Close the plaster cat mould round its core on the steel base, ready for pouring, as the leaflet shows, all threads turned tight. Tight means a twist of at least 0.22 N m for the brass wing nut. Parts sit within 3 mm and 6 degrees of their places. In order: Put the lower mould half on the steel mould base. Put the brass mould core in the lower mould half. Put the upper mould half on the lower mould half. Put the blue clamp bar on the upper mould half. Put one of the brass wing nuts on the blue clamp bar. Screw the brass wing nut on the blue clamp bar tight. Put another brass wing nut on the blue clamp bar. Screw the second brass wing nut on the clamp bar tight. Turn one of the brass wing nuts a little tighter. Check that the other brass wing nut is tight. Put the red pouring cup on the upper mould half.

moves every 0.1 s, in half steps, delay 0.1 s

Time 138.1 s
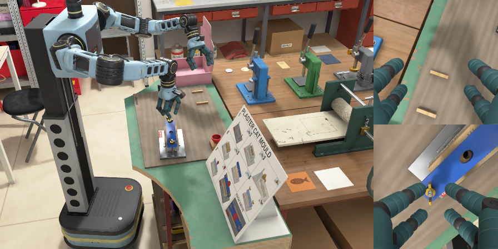C534 R475723608500600499439499420021t519481631i519519631m481519631r481481631e430644552 L514702681528582450413500451075t519546631i519455631m481455631r481545631e438680749

hold
hold
hold
R497508499500506500500
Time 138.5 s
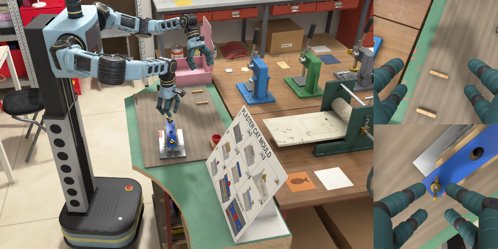C534 R475724610500600500444500417021t519481631i519519631m481519631r481481631e431644553 L514702680528582450413500451075t519546631i519455631m481455631r481545631e438680749

R499518498500512500500
R499532498500514500500
R499542498500514500500
R499542498
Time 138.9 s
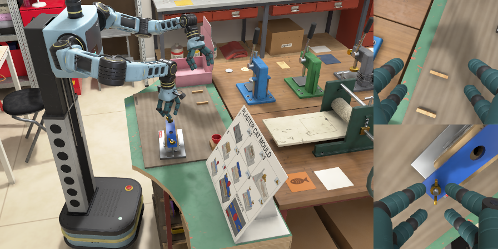C534 R475727610500600500440500420021t519481631i519519631m481519631r481481631e431645553 L514702680528582450413500451075t519546631i519455631m481455631r481545631e438680749

R497538499
R497524499
hold
R497504499
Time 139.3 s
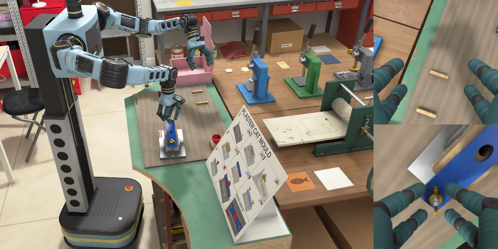C534 R475732610500600500437500422021t519481631i519519631m481519631r481481631e432648554 L514702680528582450413500451075t519546631i519455631m481455631r481545631e438680749

Rt500504500i500495500m500495500r500505500
hold
Rt500504500m500495500
Rt500504500i500495500m500495500r500505500
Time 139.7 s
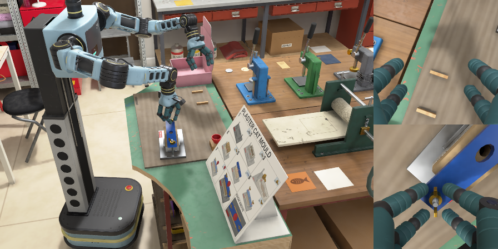C534 R475733610500600500437500422014t519485631i519515631m481515631r481485631e432648554 L514702680528582450413500451075t519546631i519455631m481455631r481545631e438680749

Rt500504500m500495500r500505500
Rt500504500i500495500m500495500r500505500
Rt500504500i500495500m500495500r500505500
Rt500504500i500495500m500495500r500505500
